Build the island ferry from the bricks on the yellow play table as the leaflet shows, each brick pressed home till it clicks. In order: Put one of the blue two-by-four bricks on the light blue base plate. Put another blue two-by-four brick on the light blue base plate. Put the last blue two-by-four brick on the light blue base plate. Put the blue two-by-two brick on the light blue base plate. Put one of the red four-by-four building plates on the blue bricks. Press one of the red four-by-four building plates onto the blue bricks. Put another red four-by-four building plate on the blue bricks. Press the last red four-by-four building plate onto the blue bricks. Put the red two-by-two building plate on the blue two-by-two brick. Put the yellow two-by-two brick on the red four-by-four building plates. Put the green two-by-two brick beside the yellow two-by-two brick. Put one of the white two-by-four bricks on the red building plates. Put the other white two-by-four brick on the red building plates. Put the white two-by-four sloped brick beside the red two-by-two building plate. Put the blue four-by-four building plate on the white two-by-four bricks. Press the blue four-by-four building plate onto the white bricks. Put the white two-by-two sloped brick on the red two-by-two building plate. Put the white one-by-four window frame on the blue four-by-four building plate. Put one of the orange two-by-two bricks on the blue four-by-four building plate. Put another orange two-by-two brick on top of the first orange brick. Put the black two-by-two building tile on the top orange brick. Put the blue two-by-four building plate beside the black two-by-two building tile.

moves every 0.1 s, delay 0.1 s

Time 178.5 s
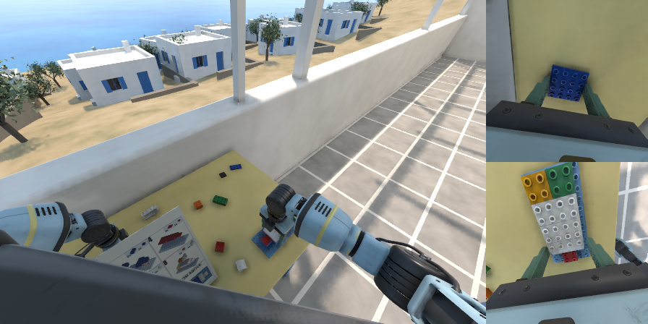C543 R530663328499600499566500425072e584599275 L392677316500600500436500577063e364563275 E510544

R528483490499505500500 L502460501
R541491485499508500500 L513465508
R548493483500509500500 L527481516500500500500e505498512
R551494483500509500500 L538492524e514506527
R551493484500509500500 L545496530
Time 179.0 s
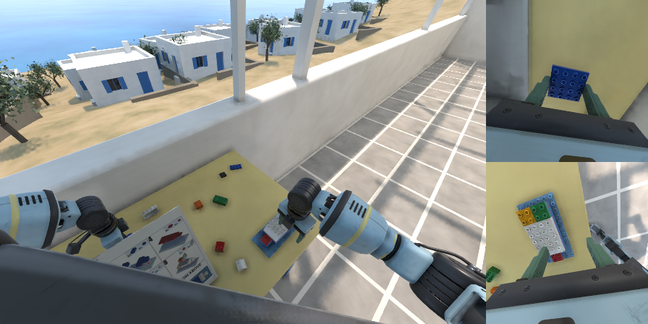C543 R549655322499600499556500417072e604597265 L399663321500600500436500577063e364559277 E510544

R550494482500509500500 L548499530
R551494482500509500500 L548500530
R551493483499509500500 L547499530
R550493482499509500500 L547498530
R551493482500509500500 L548498531
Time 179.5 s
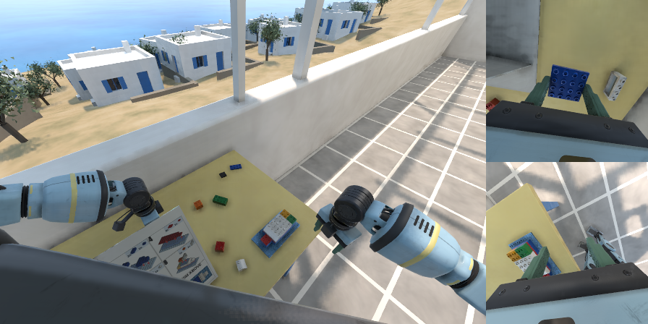C543 R576651312499600500542500409072e623591249 L425663337500600500436500577063e380567295 E510544

R551493483500509500500 L548499530500499499500e537508532
R551493483500509500500 L548499529
R549494483500508500500 L548498528
R541493486500507500500 L550497524
R531496489500505500500 L552499518
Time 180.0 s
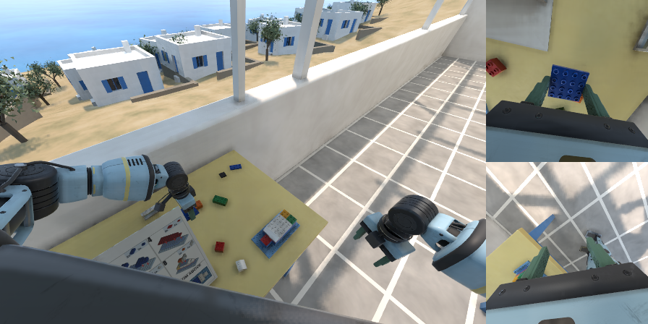C543 R603646302500600501527501404072e635581232 L451661352500600499435501576063e402571310 E510544

R517498494500503500500 L554500510
L555499503e544504514
L556498495
L555497489501499500500
L555500484
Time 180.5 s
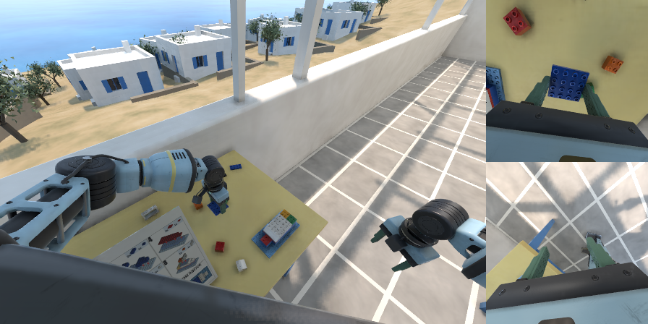C543 R609645300499600501523501403072e637579230 L481661354500600500435500576063e424575316 E510544

L554499484
L554498484e543503502
L554499484e545502499
L554499484e547503496
L554499484e548504492
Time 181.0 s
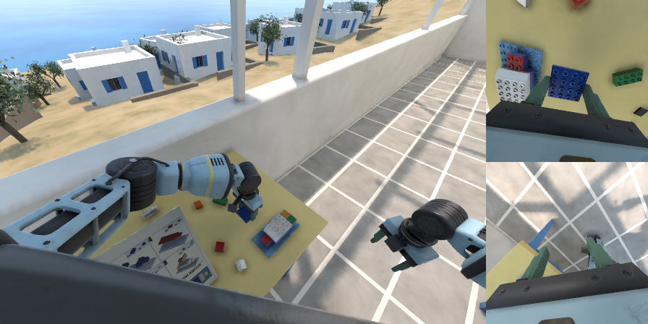C543 R609645300500600500523501403072e637579230 L510660346500600500434500576063e448577316 E510544

L554499484e551504488
L553499484e551503485
L544500486
L532501490500499500500
L517499496
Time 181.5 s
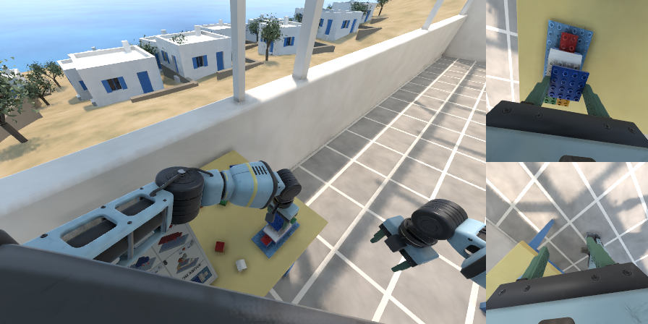C543 R609646300499600500523500403072e637579230 L536660337500600500434500575063e472579307 E510544

hold
hold
hold
hold
hold
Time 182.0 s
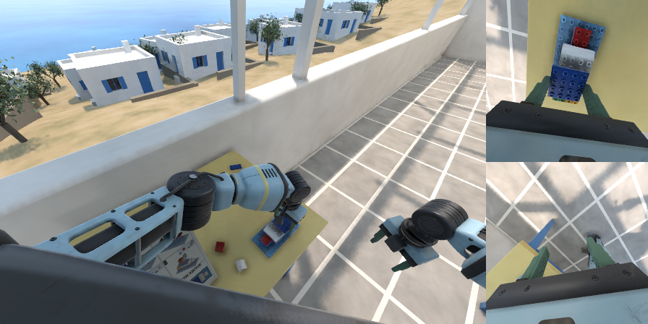C543 R609645300500600500523501403072e637579230 L539660337500600500434500575063e473579307 E510544

R501500500
L500500500
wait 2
L497505503
L494510505500500501500
L494510503
L498506500
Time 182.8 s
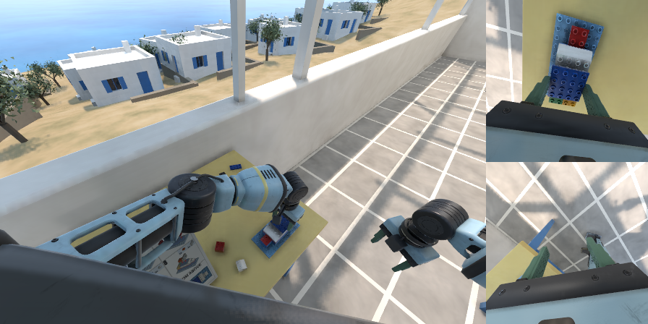C543 R609645300500600500523500403072e637579230 L537663338499600500434499575063e474580306 E510544

L499504499
L500504500
L500502502
L501501503
hold
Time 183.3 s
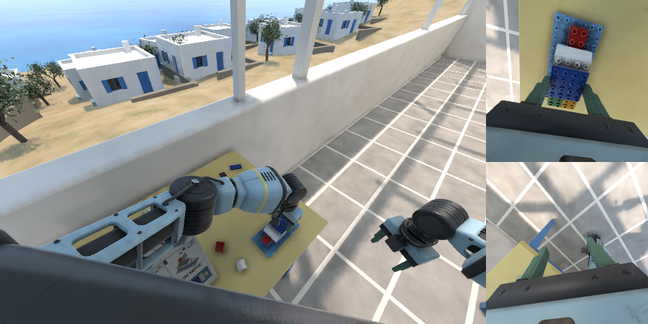C543 R609645300500600500523501403072e637579230 L537664339499600500434499575063e475581305 E510544

L502500500
L500500498
L499500497
L498503499
L499505500
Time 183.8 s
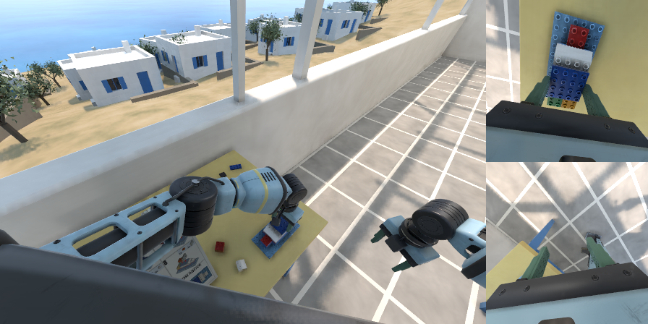C543 R609645300500600500523501403072e637579230 L537664338499600500434499575063e474581305 E510544

L500506501
hold
R500501501
hold
L499505500
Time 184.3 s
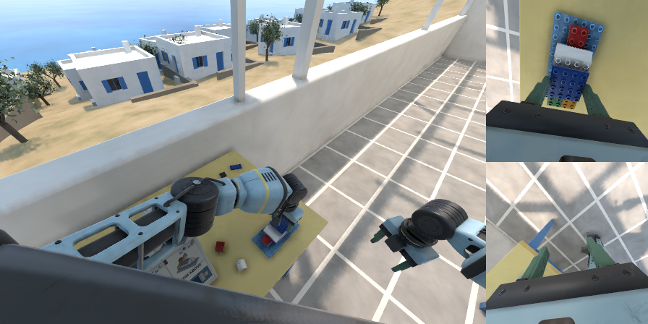C543 R609646300500600500523500403072e637579230 L537664338499600500434499575063e475581305 E510544

L499503501
L500501501500500500510
L500501501500500500509
L500500500
hold
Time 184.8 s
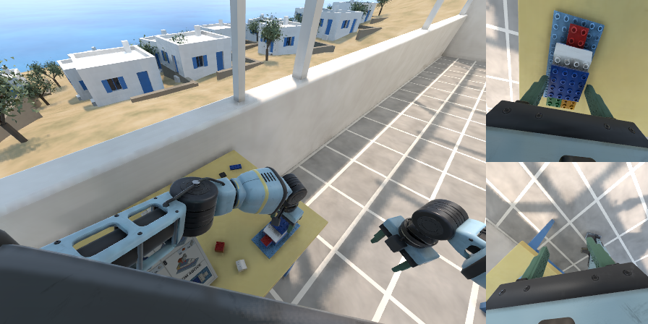C543 R609645300500600500523501403072e637579230 L537665338499600500434499575072e475581305 E510544

L500498500
L500493500
L499488499
L495491495
L491497491499500499500
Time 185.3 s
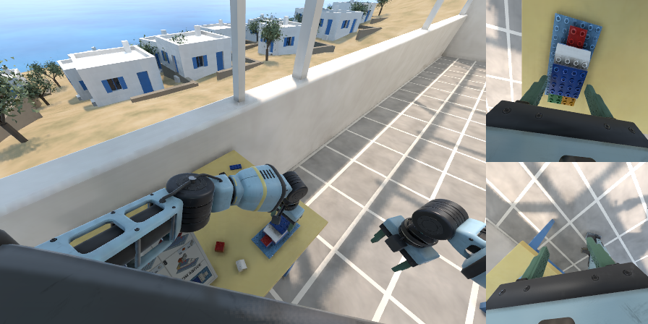C543 R609645300500600501523501403072e637579230 L536661337499600500434499575072e471579308 E510544

L493501493
hold
L500500499
L500500500500501500464e500496502
hold
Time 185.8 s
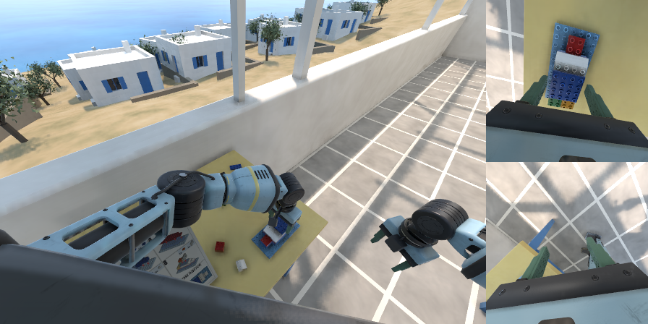C543 R609646300499600500523501403072e637579230 L535661336500600500434500575063e468579309 E510544

hold
hold
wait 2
L500501500
L500506500
L500511500
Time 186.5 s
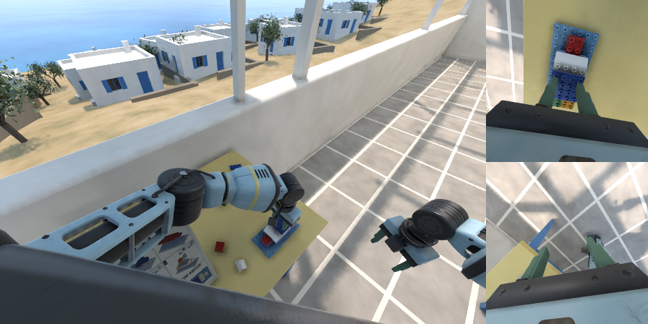C543 R609645300500600500523501403072e637579230 L535661336500600500434500575036e468579309 E510544

L500513499
L500517499
L500518499
L500516499
L500505499
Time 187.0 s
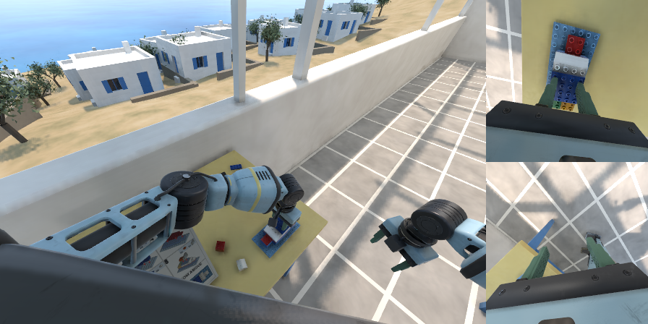C543 R609646301500600500523500403072e637579231 L535663337500600500434500575036e470580309 E510544

L501496501
L510494508
L518496515
L514503510
L505510504
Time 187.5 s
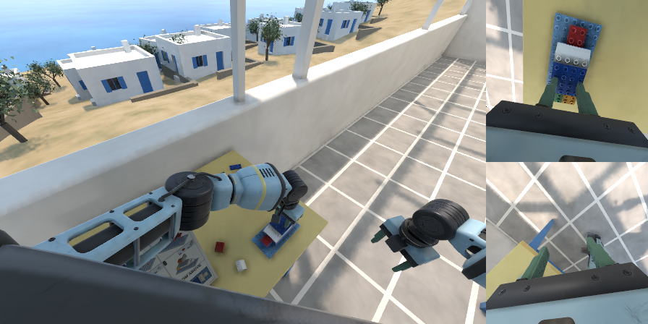C543 R609645300500600501523501403072e637578230 L539661340500600500434500575036e478579304 E510544

L500513501
L499516500
L499517500
L498515500
L498506500
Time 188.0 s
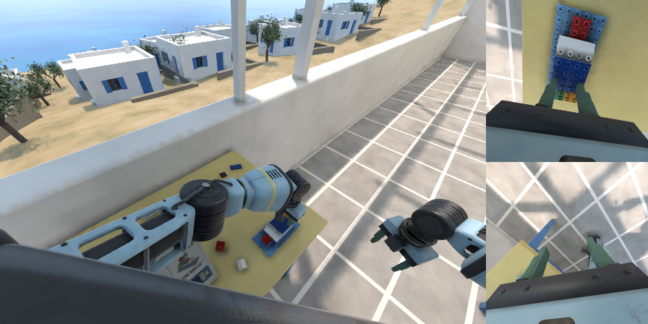C543 R609646301500600501523501403072e637579231 L541663341500600500434500575036e481580303 E510544

L497496499
L490493492
L482495485e464496519
L484504486
L493510494
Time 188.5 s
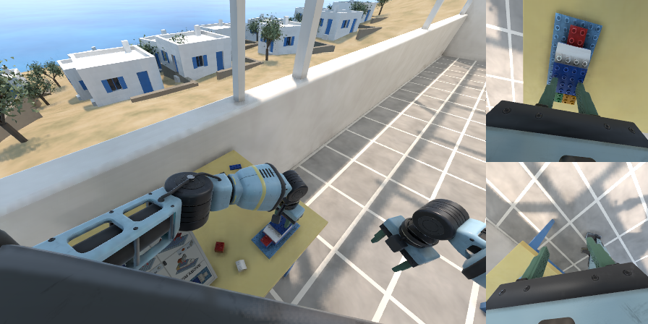C543 R609645300500600501523501403072e637578230 L535661336500600500434500575036e468579309 E510544

L500512498
L501512500
L500513499
hold
hold
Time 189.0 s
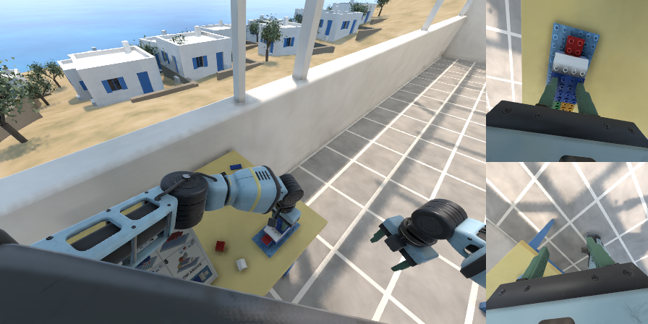C543 R609646301500600501523501403072e637579231 L535663337500600500434500575036e470580309 E510544

hold
R485503502500499500473 L500495500
R468506502 L498479500499499500500
R455507502500499499500 L486473506500494500500
R448509501500499499500 L470481508500489500540
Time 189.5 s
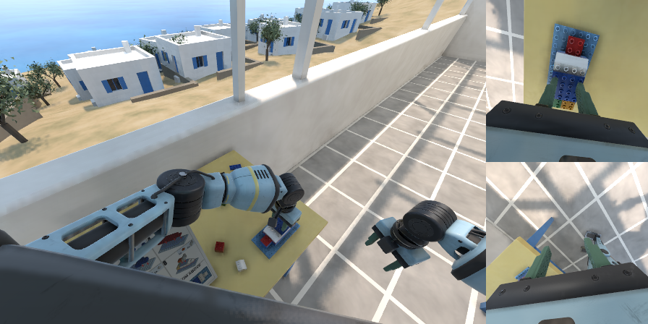C544 R600647300500600500524500403050e633583233 L533657335500600499433500574036e463577312 E510544

R444512500500498500500 L456495510500484500540e456494514
R445512501500498500500 L450502513500482500534e451496511
R446512501 L447506513499481500500e450499506
R445511501500498500500 L447506512499481500500e452500502
R446511500 L446505512500481500500e454500499
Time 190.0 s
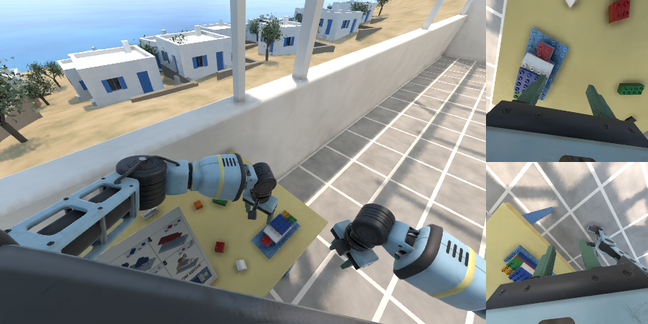C543 R571653301500600500527500404045e620597245 L509655342500600500414500550078e438575317 E510544

R446512500500498500500 L446506512500481500500e456500496
R446511501 L447506513499481500500e458499495
R446511501500498500500 L447506513499481500500e461499493
R446512500 L447506512500482500500e462499491
R446511501500498500500 L447504513500481500500e464497489
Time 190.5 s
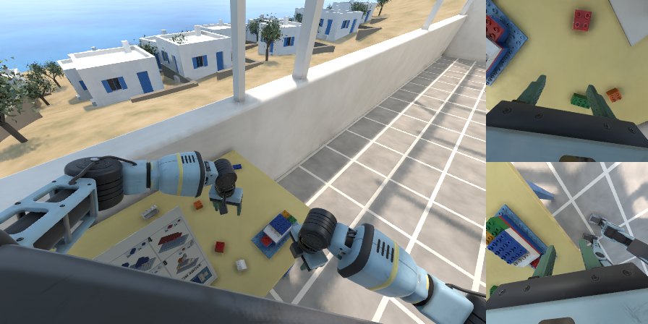C543 R541659302500600500530500405045e600607257 L480658349500600499401501517078e416574314 E510544

R446512500 L445506510499481501500e466498488
R446511501500498500500 L446506509500481500500e467497487
R446511500 L446506508500481500500
R447510500 L445505506500481500500
R456509500500499501500 L445505504500481500500
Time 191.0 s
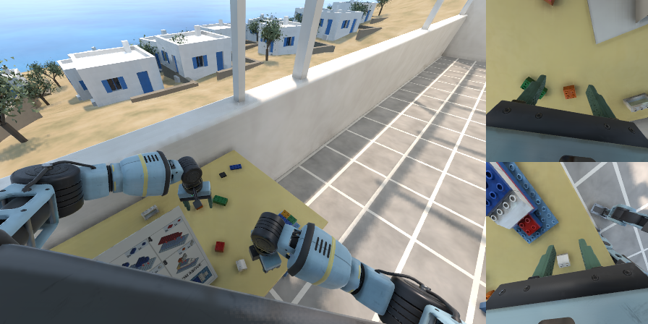C543 R512666303500600500532500405045e575611265 L451661355501600500402500481078e398573307 E510544

R468507501 L445505503500481501500
R483504500501499500500 L446505502500481501500e476495485
L446506501500482500500e478494486
L445505502500482500500
L446505502500482500500
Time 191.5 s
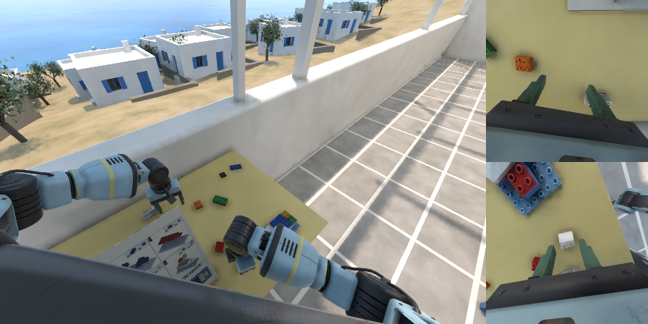C543 R501668303500600500534500406045e567612266 L421663356500600500415500448078e385571298 E510544

L456505501500484500500
L467504500500488500500
L482501500
hold
L500500500500500501500
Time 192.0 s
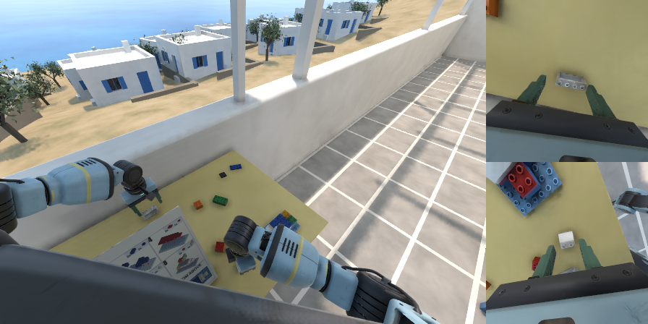C543 R501668303500600501534500406045e567612266 L403665357501600500427500431078e381571294 E510544

hold
hold
R500511500
R500521501
R500522500499500500500
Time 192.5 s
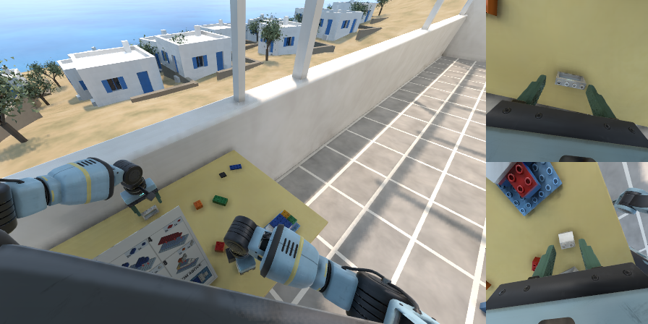C543 R501671303500600500533500406045e566612265 L403665357500600500428500431078e381571295 E510544

R499517500
R499511500
R500505500500500500460
R500501500500500500460
R500500500500500500460
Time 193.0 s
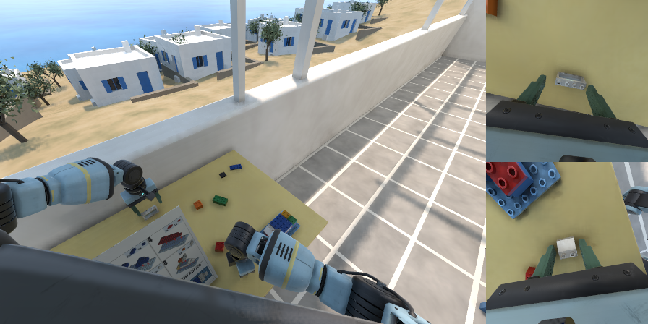C543 R500677303500600500533500406037e565613264 L403665357500600500427500431078e381571295 E510544

R500500500500500500469
R500496500
R500477500
R501459501500502500500
R504467503500511500500
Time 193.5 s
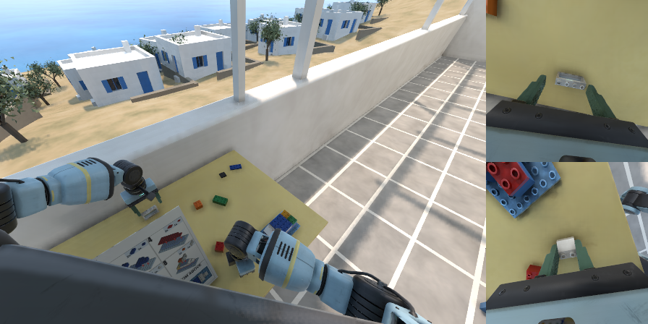C543 R500671303500600500533500406031e567612266 L403665356500600500427500431078e381571295 E510544

R506486505500522500500
R509495507500532500500e500504495
R510495509500538500500
R511494510500540501500
R511494509500540501500
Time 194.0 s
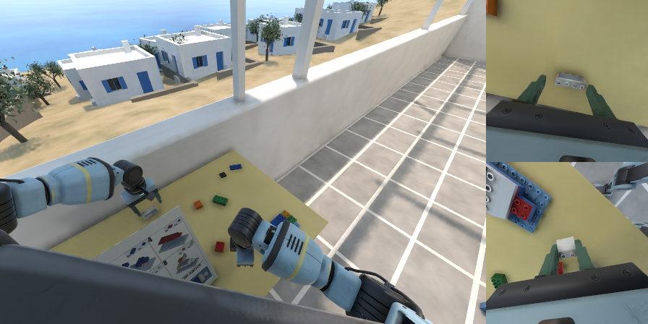C543 R505663307500600500482500402031e567614263 L403665357500600500427500431078e381571295 E510544

R511494509500539500500
R510494510500539500500
R510495510500540500500
R511495510500539500500
R511496510500539500500
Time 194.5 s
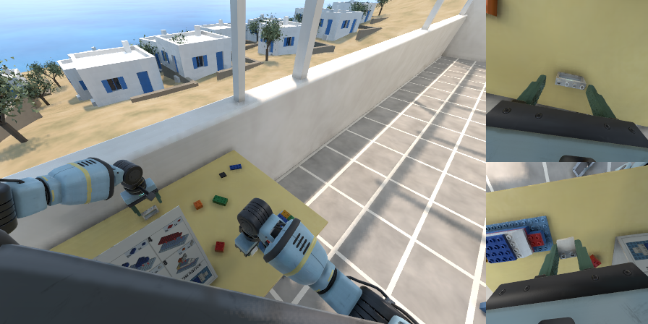C543 R511660312500600500420500440031e563617258 L403665357500600500427500431078e381571295 E510544

R511497510500540500500
R512497510500539500500
R512497510500539500500
R512498511500540500500
R511499511500540500500
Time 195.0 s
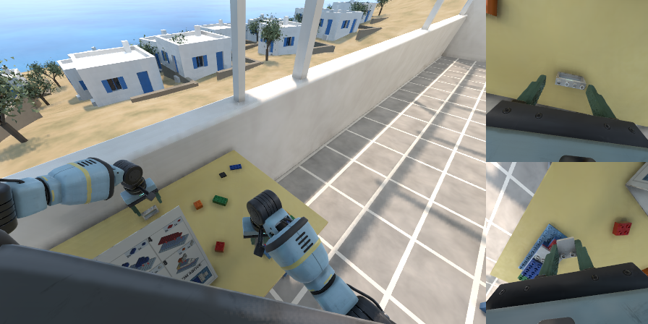C543 R517658318500600500401500511031e557619255 L403665357500600500427500431078e381571295 E510544

R511499510500539500500
R511499510500538500500
R510500509500532500500
R507500506501524500500
R503500503501513500500e499500500
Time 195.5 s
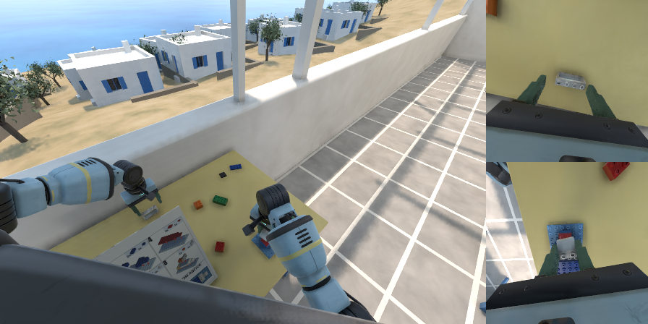C543 R523658323500600499428500570031e551619254 L403665357500600500427500431078e381571295 E510544

hold
hold
hold
R502506498500500500500
R503513497
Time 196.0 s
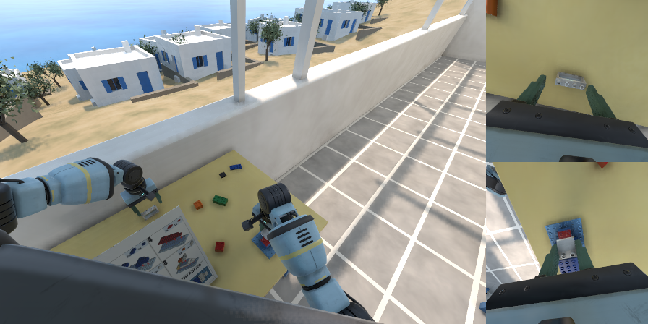C543 R524658323500600500434500575031e552619254 L403665357500600500427500431078e381571295 E510544

R503521498
R501525500
R500519500
R499509501500500500500
R500504502
